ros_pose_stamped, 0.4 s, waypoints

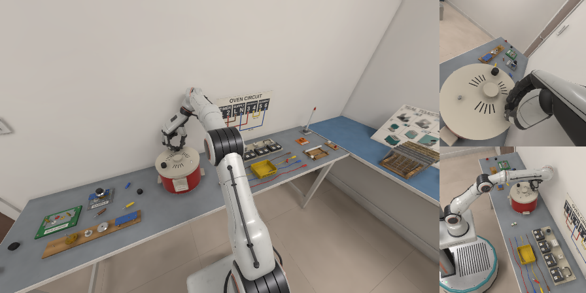R 712 95 177, 0 0 -100, -3 100 0, 18, tips 22 47 176, 34 87 178, 9 86 178, -14 61 80, -31 60 72. Camera 23 124 682, 73 -30 -61, -38 -92 0
pose: {position: {x: 0.7125, y: 0.0951, z: 0.1766}, orientation: {x: -0.015, y: 1.000, z: 0.001, w: 0.000}}
gripper: {position: 0.0183}
thumb: {thumb_x: 0.0222, thumb_y: 0.0471, thumb_z: 0.1762}
index: {index_x: 0.0338, index_y: 0.0869, index_z: 0.1779}
middle: {middle_x: 0.0086, middle_y: 0.0864, middle_z: 0.1776}
ring: {ring_x: -0.0142, ring_y: 0.0611, ring_z: 0.0797}
little: {little_x: -0.0314, little_y: 0.0598, little_z: 0.0720}

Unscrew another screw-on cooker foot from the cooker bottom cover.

pose: {position: {x: 0.7119, y: 0.0951, z: 0.1764}, orientation: {x: 0.043, y: 0.999, z: 0.001, w: -0.004}}
gripper: {position: 0.0253}
thumb: {thumb_x: 0.0221, thumb_y: 0.0423, thumb_z: 0.1763}
index: {index_x: 0.0338, index_y: 0.0911, index_z: 0.1780}
middle: {middle_x: 0.0086, middle_y: 0.0911, middle_z: 0.1777}
ring: {ring_x: -0.0145, ring_y: 0.0606, ring_z: 0.0799}
little: {little_x: -0.0309, little_y: 0.0598, little_z: 0.0718}
